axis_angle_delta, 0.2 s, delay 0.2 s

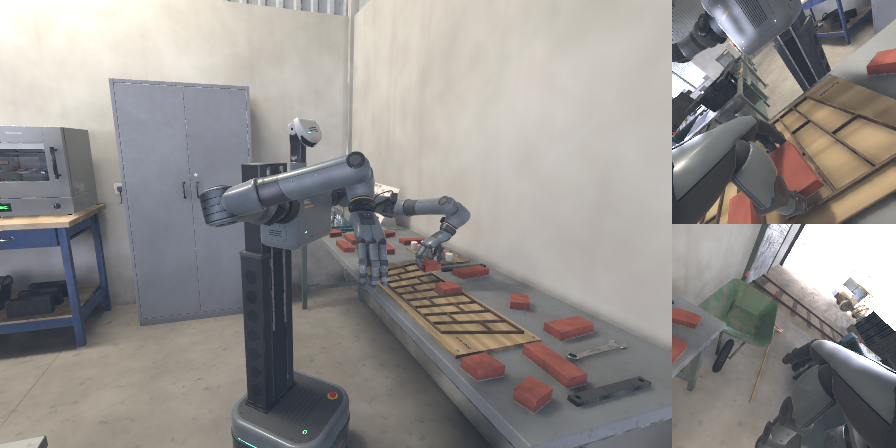R 520 -399 252, -1 0 -100, 57 -82 0, 96, tips 17 -13 122, 29 106 123, 6 107 125, -18 107 121. L 519 226 82, 1 0 -100, 70 72 0, 69, tips 17 -5 124, 27 -90 125, 6 -90 124, -14 -43 56. Base. Camera 792 -1107 530, -45 86 -22, 89 47 1

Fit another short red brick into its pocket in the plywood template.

right position: 0.0 0.0 0.0
left position: 0.1 -0.3 -2.5; rotation: 0.26 0.35 -0.90 1.6; gripper: 5.4; thumb: 0.2 -2.3 -0.2; index: -0.1 1.1 0.0; middle: 0.0 1.0 -0.1; ring: 0.0 0.0 0.0
base: 0.0 0.0 0.0
